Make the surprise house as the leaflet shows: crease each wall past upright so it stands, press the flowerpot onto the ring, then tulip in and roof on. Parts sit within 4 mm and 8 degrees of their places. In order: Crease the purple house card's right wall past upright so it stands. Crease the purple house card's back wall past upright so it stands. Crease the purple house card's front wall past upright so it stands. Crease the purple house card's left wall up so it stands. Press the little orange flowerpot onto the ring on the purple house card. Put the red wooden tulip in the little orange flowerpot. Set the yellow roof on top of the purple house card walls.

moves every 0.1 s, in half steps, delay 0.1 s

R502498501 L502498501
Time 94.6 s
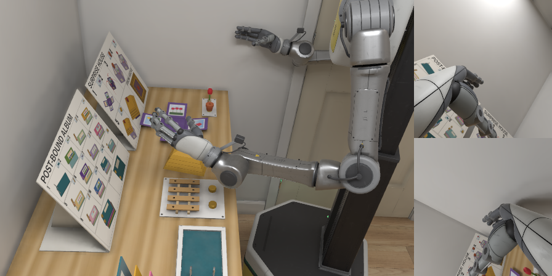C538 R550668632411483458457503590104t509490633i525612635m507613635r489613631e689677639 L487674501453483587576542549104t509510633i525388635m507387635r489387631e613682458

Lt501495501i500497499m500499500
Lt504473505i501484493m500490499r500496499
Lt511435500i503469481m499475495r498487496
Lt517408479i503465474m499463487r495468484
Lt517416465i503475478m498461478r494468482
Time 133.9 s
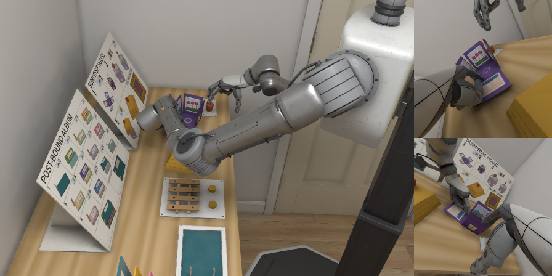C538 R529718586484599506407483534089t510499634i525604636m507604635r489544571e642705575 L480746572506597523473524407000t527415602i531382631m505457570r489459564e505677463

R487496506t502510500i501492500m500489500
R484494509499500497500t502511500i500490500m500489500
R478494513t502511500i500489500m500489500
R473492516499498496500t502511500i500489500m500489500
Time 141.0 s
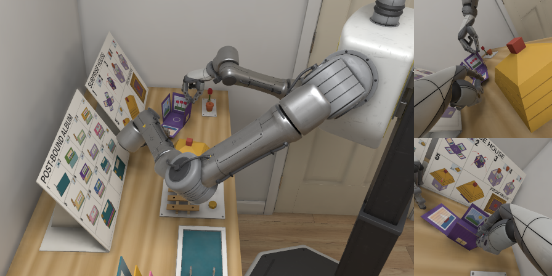C538 R499721598492600503406491533000t517543634i526556635m507557635r489546560e611698583 L470741544508596528472530409000t527415602i531382631m505457570r489459564e502676438

Rt501512496 L504506499
Rt501512496 L505520498500502500500
Rt501513495 L505526498498502499500
Rt501513495 L504522499
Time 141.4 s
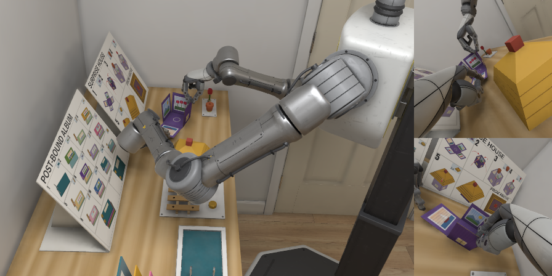C538 R499721598492600503406491533000t517543634i526556635m507557635r489546560e611698583 L471743544509596528471529409000t527415602i531382631m505457570r489459564e503676438

Rt501513495 L504512506
Rt501512496 L508504513
Rt501512496 L508498518
Rt501512496 L507494511
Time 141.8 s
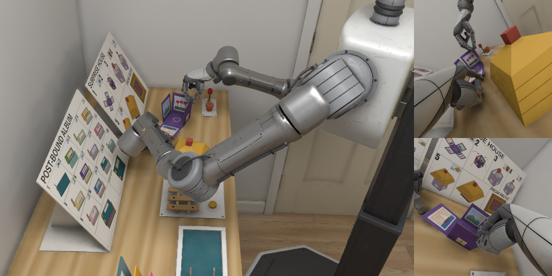C538 R499721598492600503406491533000t517543634i526556635m507557635r489546560e611698583 L471746545509596527471529409000t527415602i531382631m505457570r489459564e503677441

Rt501513495 L504484506
Rt501512495 L504472506
Rt501512495 L506462513502500501500
Rt501512496i498494497 L510456520504500499500
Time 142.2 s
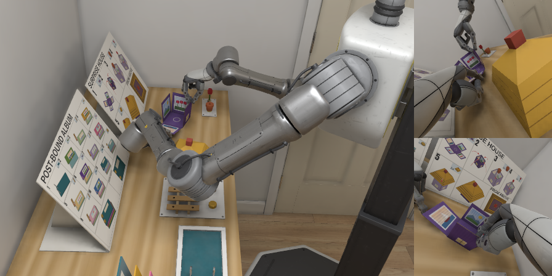C538 R499721598492600503406491533000t517543634i526556635m507557635r489546560e611698583 L472743547509596527471529409000t527415602i531382631m505457570r489459564e503677441

Rt501512496 L512456526507500498500
Rt501513496 L514460533508500496500i500499499
Rt501513496 L516464540508500496500
Rt501512496 L519470547510500497500
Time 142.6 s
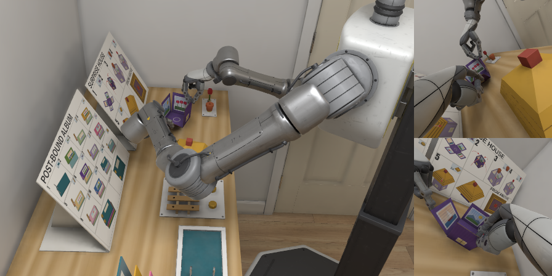C538 R499721598492600503406491533000t517543634i525556635m507557635r489546560e611698583 L474735552510595531471533410000t527415602i531382631m505457570r489459564e502676442

Rt501512496m499495497 L522478552510500497500i500499500
Rt501512496 L524486557510500497500
Rt501512496 L525496560509500499500
Rt501512496 L525506562509500499500
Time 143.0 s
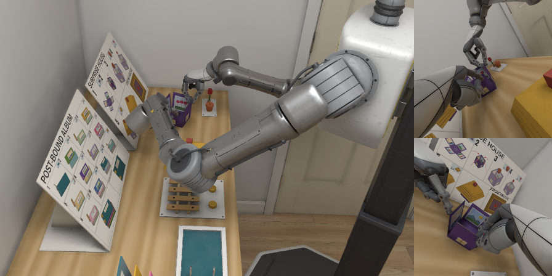C538 R499721598492600503406491533000t517544634i525557635m507557635r489546560e611698583 L478730563512592537472539412000t527415602i531381631m505457570r489459564e503677448

Rt501512496 L523516559507500498500
Rt501512496 L522522557e514502562
Rt501512496 L520528550e514500560
Rt501512496 L517534542e519500560
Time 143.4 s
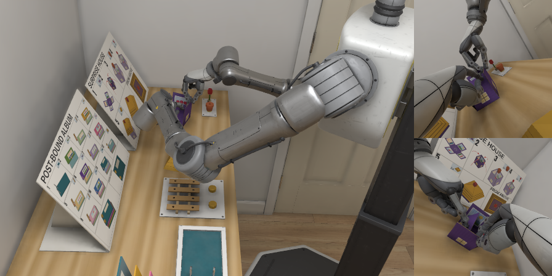C538 R499721598492600503406491533000t517544634i525557635m507557635r489546560e611698583 L482734576514590541473543414000t527415602i531381631m505457570r489459564e506678460

Rt501512496 L514536533e520502556
Rt501512496 L513534524e519500547
Rt501512496 L508526513e513500534
Rt501512496 L504510506e506498519
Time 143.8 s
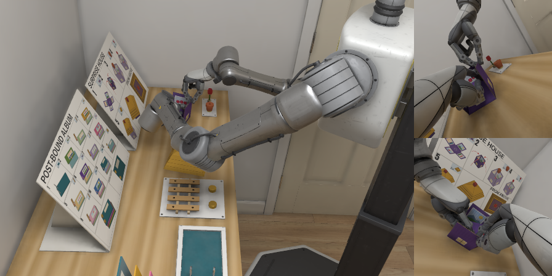C538 R499721598491600503406491533000t517544634i525557635m507557635r489546560e611698583 L485741583514590541473543414000t527415602i531381631m505457570r489459564e510679470

Rt501512496 L502500501e501498509
Rt500512496 Le500496506
Rt500512496
Rt500512496
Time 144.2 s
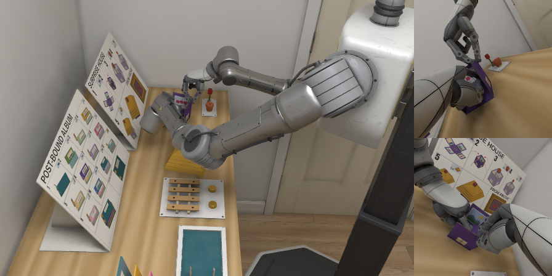C538 R499721598492600503406491533000t517544634i525557635m507557635r489546560e611698583 L485743584514590541473543414000t527415602i531381631m505457570r489459564e510679472

Rt500512496
Rt500512496
Rt500512495
Rt500512495
Rt500512496
Rt500512496
Rt500512496
Rt500512496
Rt500512496
Rt500512495
Rt500512495
Rt500512495
Rt500512496
Rt500512496
Rt500512496 L499486491
Rt500512496m500495498 L495466479
Rt500512496 L488452462
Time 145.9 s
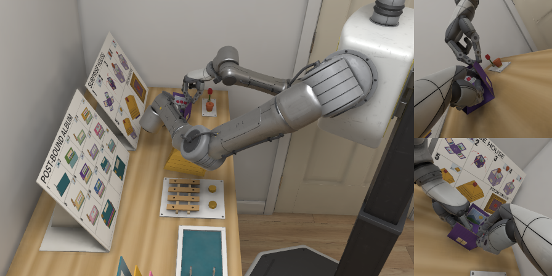C538 R499721598491600503406491533000t517544634i525557635m507557634r489546560e611698583 L485741584514590541473543414000t527415602i531381631m505457570r489459564e510679471

Rt500512496 L484450445
Rt500512496 L479458433500500500500
Rt500512496 L476468425496500501500
Rt500512496 L475484423491500501500
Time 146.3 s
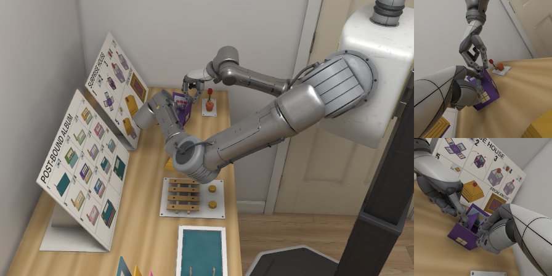C538 R499721598492600503406491533000t517544634i525557635m507557635r489546560e611698583 L481732572513591541472543414000t527415602i531381631m505457570r489459564e505678458

Rt500512495 L475500427490500503500
Rt500512495 L483510447491500501500e487488470
Rt500512496 L492506474496500501500
Rt500512496
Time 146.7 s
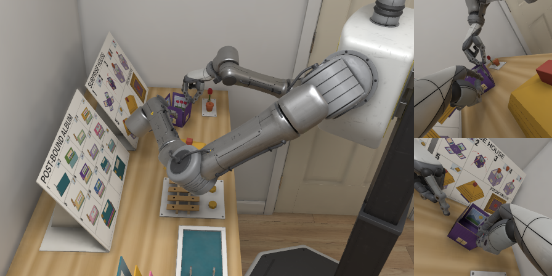C538 R499721598492600503406491533000t517544634i525557635m507557635r489546560e611698583 L476733559511593535472537411000t527415602i531381631m505457570r489459564e502677446

Rt500512496i499494498
Rt500512496
Rt500506498i499497499m499497499 L498490487502498501500
Rt500499500i499500500m500499500 L491478465504492499500
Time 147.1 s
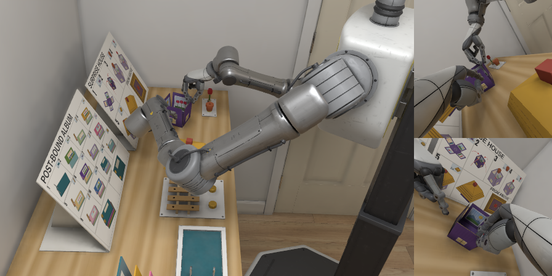C538 R499721598492600503406491533000t517544634i526557635m507557635r489546560e611698583 L476732559511593535472537411000t527415602i531381631m505457570r489459564e502676445

Rm500501500 L480466442507484498500
Ri500501500 L475456427509480499500
Rt500500499i500502500m500502500 L472450418511476500500
Rt500499500 L473448416511476498500
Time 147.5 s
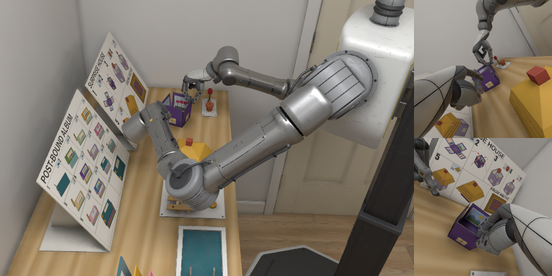C538 R499722598492600503406491533000t517542634i525558635m507558635r489546560e611698583 L472725547507591541483541411000t527415602i531381631m505457570r489459564e503676432

R502492501t499495500i500505500m500505500r500500501 L472448418511476498500
R504482499t499491500i500509500m500509500r500498505 L474452425511478498500
R512468507502496501500t498489500i500512500m500512500r500499506 L479458435511480500500
R524458515500492500500t498488500i500512500m500512500r500499506 L482466449509484499500
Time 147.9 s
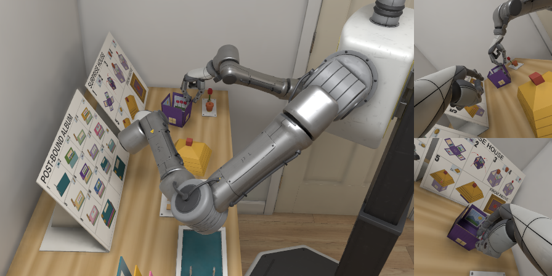C538 R499719598492600503406491533014t516535634i525565635m507565635r489545563e611698584 L465715531501587548498548413000t527415602i531381631m505457570r489459564e507674413

R539460529499482502500t498488500i500512500m500512500r500499506 L491476467504490499500
R552476538499470502500t498489500i500511500m500511500 L497488486
R558494544499462502500r500499503
R560506545498460499500
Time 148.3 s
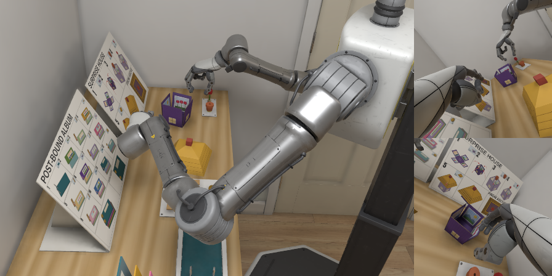C538 R507713603490599502402490518043t514521634i525580635m507580635r489544570e618695592 L463711526498586551503551414000t527415602i531381631m505457570r489459564e510672405

R553520540497458501500
R544538533499458502500 L503498499
R532552522499466502500
R517552511498478499500
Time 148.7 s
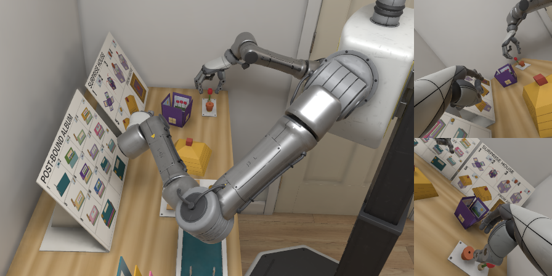C538 R517719611489599499401489489047t513519634i525582635m507582635r489543571e631689604 L463711526498586551503551414000t527415602i531381631m505457570r489459564e510672405

R507540505498488499500
R502520501
hold
hold
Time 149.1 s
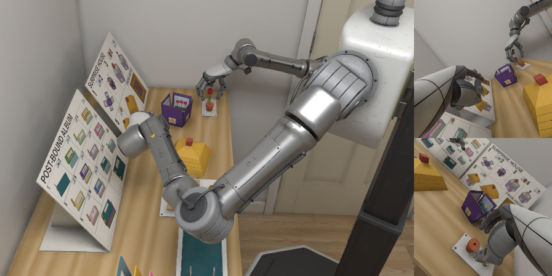C538 R518726612490599498402490481047t513519634i525582635m507582635r489543571e633688606 L463711526498586551503551414000t527415602i531381631m505457570r489459564e510672405

hold
R501514498t501504500i500497500m500497500
R501530498502500501500t501506500i500496500m500496500
R501536498m500496500
R501528498t501504500i500496500m500496500
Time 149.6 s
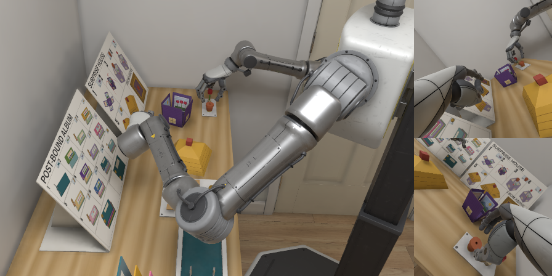C538 R518729612490599498402490482041t514522634i525580635m507580635r489543571e633689605 L463711526498586551503551414000t527415602i531381631m505457570r489459564e510672405

R502518501t500503500i500496500m500496500
R502508501t500503500i500496500m500496500
R503502499t500503500i500496500m500496500
R503500499t501503500i500496500m500496500
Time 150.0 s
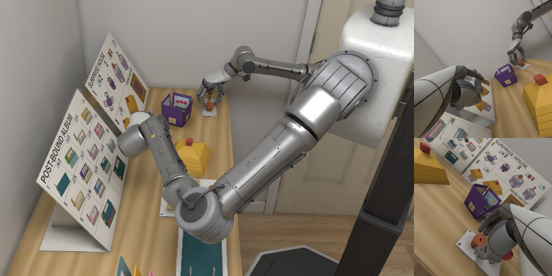C538 R518733612490599498402490481032t515526634i525575635m507575635r489543571e633690604 L463711526498586551503551414000t527415602i531381631m505457570r489459564e510672405

Rt500499500i500496500m500496500
Ri500496500m500496500
Ri500496500m500501500
Rt500505500i500501500m499500500
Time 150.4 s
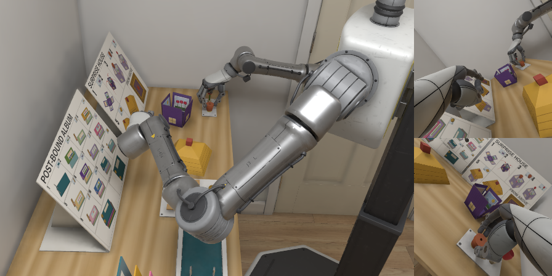C538 R518734612490599499402490482028t515526634i525570635m507570635r489543571e633690604 L463711526498586551503551414000t527415602i531381631m505457570r489459564e510672405

Rt501510498i500500499m499498499r500500498
Rt501510498i500499499r500500497
Rt500508498i499495499m500496499r500500497
R502492501t500507499i499494499r500500497
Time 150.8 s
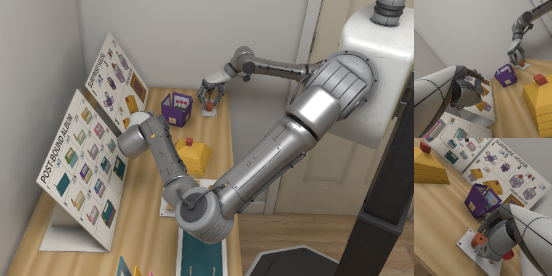C538 R518734612490599499402490482025t515530634i526572635m506571635r489543569e633690604 L463711526498586551503551414000t527415602i531381631m505457570r489459564e510672405

R503482499t500508498i499493498m500495498r500500497
R503462499t500509498m500495498r500500497
R503442499t500510498i499494499r500501497
R498418499500494500500t500511498r500501497 L503498499
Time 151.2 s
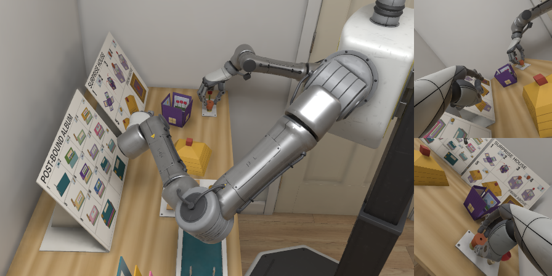C538 R518730612490599499402489482024t515529634i525570635m506569634r489543565e633689605 L463711526498586551503551414000t527415602i531381631m505457570r489459564e510672405

R491402495500488500500t500511498r500501497
R466408482500480500500t500513497i499493498m500495499
R438430467498476499500t501514497i499492498m500494499r500501498
R414460456498474499500t500514496m500494498r500502499
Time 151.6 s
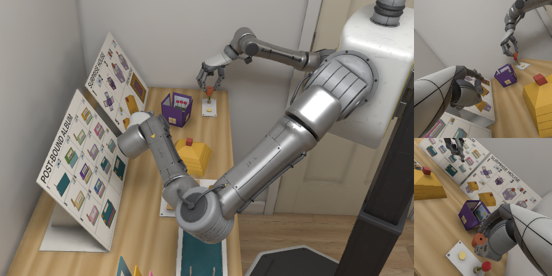C538 R515713610489599498404489474024t515529634i525570635m506569635r489545562e629683612 L463711526498586551503551414000t527415602i531381631m505457570r489459564e510672405

R405484451500474500500t500514497
R406496447500474500500t500514497
R413498452499476502500t500513497
R433504463499484502500t500514496
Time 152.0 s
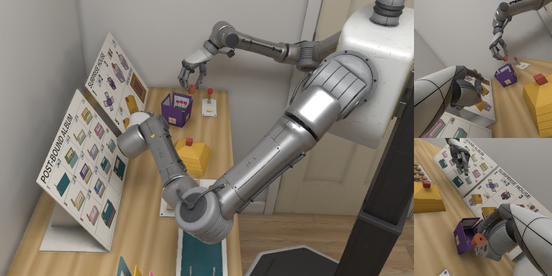C538 R496708601491600496410490457024t515529634i525570635m507569635r489547561e608676612 L463711526498586551503551414000t527415602i531381631m505457570r489459564e510672405

R454510475499490502500t500514496
R478508486t500514496
Rt500514496
Rt500514496
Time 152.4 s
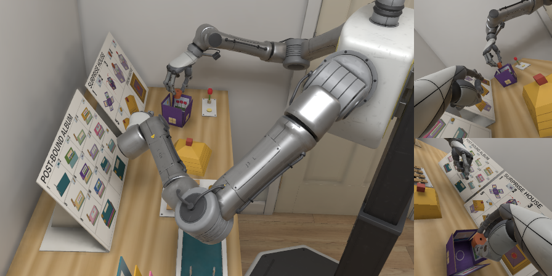C538 R485710595491599494415490449024t515529634i525570635m507569635r489547561e597673609 L463711526498586551503551414000t527415602i531381631m505457570r489459564e510672405

Rt500514496
Rt500514496
Rt500514497
R504498501t500514497
Rt500514497
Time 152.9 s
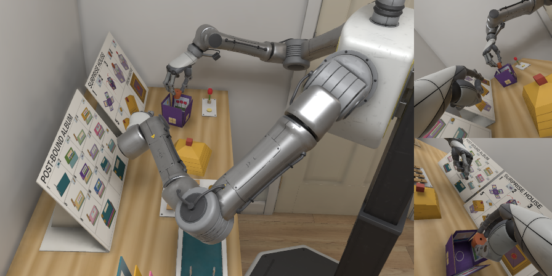C538 R485710595491599495414489449024t515529634i525570635m507569635r489547561e597674609 L463711526498586551503551414000t527415602i531381631m505457570r489459564e510672405

Rt500514496
Rt500514496
Rt500514496
Rt500514496
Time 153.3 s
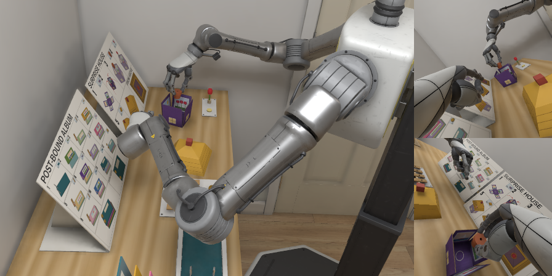C538 R485710595491599495414489449024t515529634i525570635m507569635r489547561e597674609 L463711526498586551503551414000t527415602i531381631m505457570r489459564e510672405

R502510501501500498500t500514497
R499532502499500496500t499514497
R497556501498500495500t499514497
R499576502498500495500t499514496m500495498
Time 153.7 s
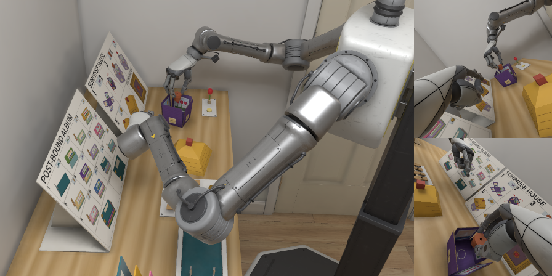C538 R485714595493600494414491449024t515529634i525570635m507569635r489547561e596674608 L463711526498586551503551414000t527415602i531381631m505457570r489459564e510672405

R502582501499500496500t499514496
R504574501t499514496
R503558499t499514496
R503544499t499514496
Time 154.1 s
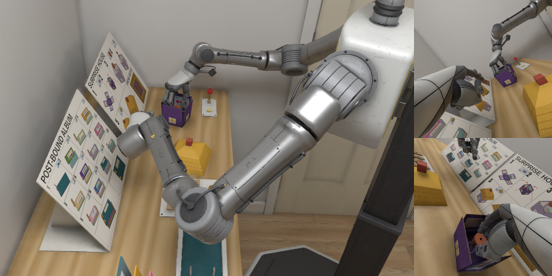C538 R485730595496600493414493449024t515529634i525570635m507569635r489547561e594677604 L463711526498586551503551414000t527415602i531381631m505457570r489459564e510672405

R503528499t499514497
R503516499t499513497
R504508501t499514497
Rt499514496
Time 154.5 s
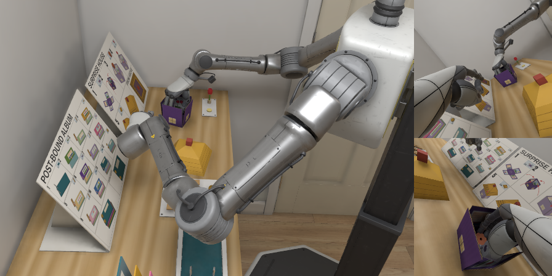C538 R484736595495600493414493449024t515529634i525570635m507569635r489547561e593678601 L463711526498586551503551414000t527415602i531381631m505457570r489459564e510672405

Rt499514496
R504504501t499514497m500495499
R504502501t499513497
R504500501t499513497
R504496501t499513496
R504492501t499513496
R504492499t499513496
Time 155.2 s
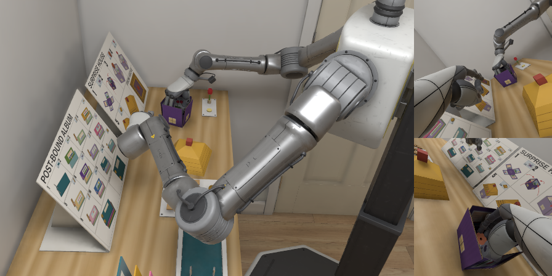C538 R485736595495600494414493449024t515529634i525570635m507569635r489547561e593678601 L463711526498586551503551414000t527415602i531381631m505457570r489459564e510672405

Rt499513497
R503496499t499513497
Rt499513497
Rt499514497
Rt499514497
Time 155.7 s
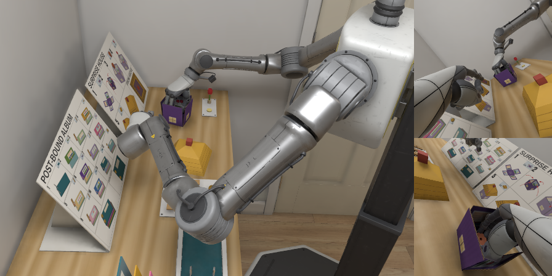C538 R485735595495600494414493449024t515529634i525570635m507569635r489547561e594678602 L463711526498586551503551414000t527415602i531381631m505457570r489459564e510672405

Rt498512497i499494498m500496498
Rt498509498i500495499m500497499
Rt498506498i500496499m500498499
Rt497505499i500497499m500499500
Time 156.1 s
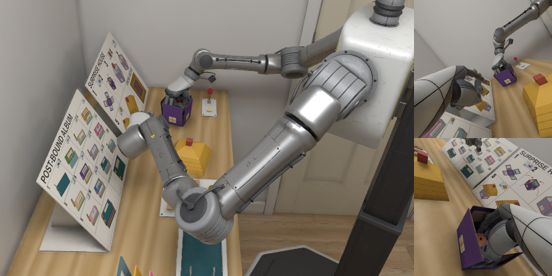C538 R485735595495600494414493449024t515529634i526570635m507569635r489547561e594678602 L463711526498586551503551414000t527415602i531381631m505457570r489459564e510672405

R504500501t498504499r500499501
R504502501t498504499i499498499r500499503
R502502501t498504499m500499499r500499503
R503502499t498503499r500499503
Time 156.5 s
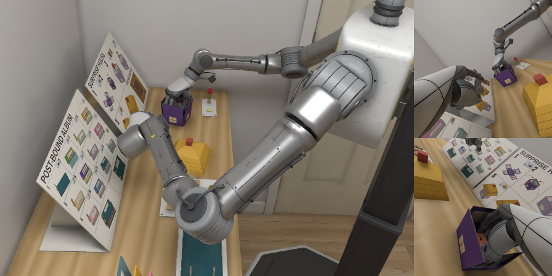C538 R485735595495600494414493449025t515528634i526570635m507570636r489546562e594678602 L463711526498586551503551414000t527415602i531381631m505457570r489459564e510672405

Rt499503500r500499503
Rt499503500i500498500
R502500501t499503499
Rt499503499r500500501
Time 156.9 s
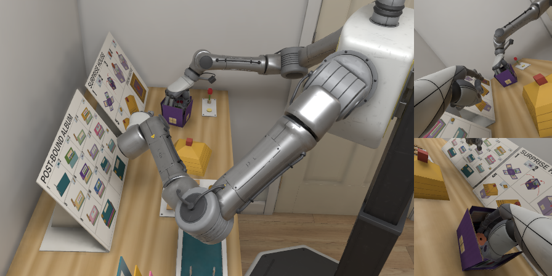C538 R485736595495600494414493449026t515528635i526570635m507570635r489544566e594678601 L463711526498586551503551414000t527415602i531381631m505457570r489459564e510672405

Rt499503499
Rt499503499m500500501
Rt499503499r500500501
Rt499502500m500499500
Rt500501500i500499500m500500499
